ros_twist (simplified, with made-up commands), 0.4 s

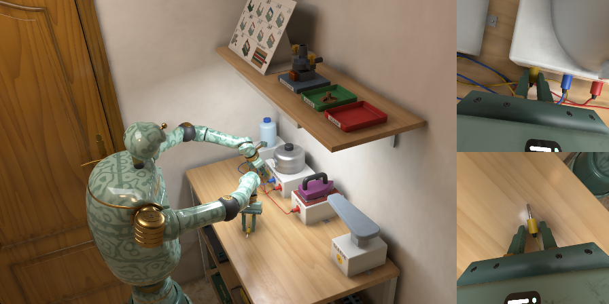R 459 27 879, -19 -36 -91, -90 44 1, 30. L 646 364 911, 43 4 -90, 10 -99 0, 16. Base. Camera 123 -1395 2166, 17 84 -52, 96 -25 -9

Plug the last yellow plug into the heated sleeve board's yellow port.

right_twist: {linear: {x: 0.000, y: 0.000, z: -0.003}, angular: {x: -0.02, y: -0.01, z: 0.00}}
right_gripper: {position: 0.000}
left_twist: {linear: {x: 0.000, y: 0.000, z: 0.000}, angular: {x: 0.00, y: 0.00, z: 0.00}}
left_gripper: {position: 0.000}
cmd_vel: {linear: {x: 0.000, y: 0.000}, angular: {z: 0.000}}
